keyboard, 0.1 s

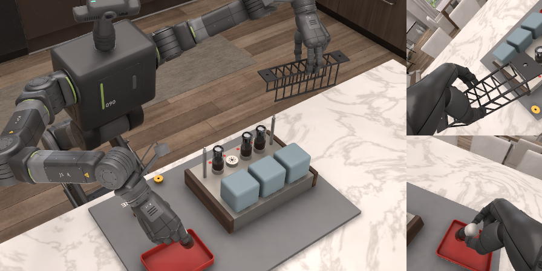R -59 950 712, 30 93 21, 56 0 -83, 13, tips 15 28 124, 15 66 125, 7 45 62, -10 43 55, -22 42 51. L 274 799 1166, 0 100 0, -38 0 93, 48, tips 16 -15 124, 24 -78 126, 7 -78 125, -10 -43 56, -22 -42 51. Base. Camera 1076, 0 67 74, 100 1 0

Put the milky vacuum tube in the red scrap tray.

R> f2 x13 thumb -1 -1 0 index 0 1 0 L> x15
